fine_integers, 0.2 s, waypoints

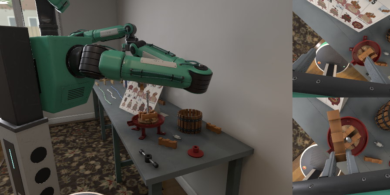R 420 -230 300, 23 10 -97, 38 -92 0, 21. L 577 -42 410, 0 0 -100, 0 -100 0, 110. Base. Camera -437 -819 512, 81 53 -27, 54 -84 -3
41962,-23014,30042,-30064,-5993,-3857,2137,57689,-4218,41034,-31391,-27,39,11000,0,0,0

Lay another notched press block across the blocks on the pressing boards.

40926,-17729,27042,-29003,-9051,-3816,110,57668,-4242,40991,-31405,-25,22,11000,80,3,-2
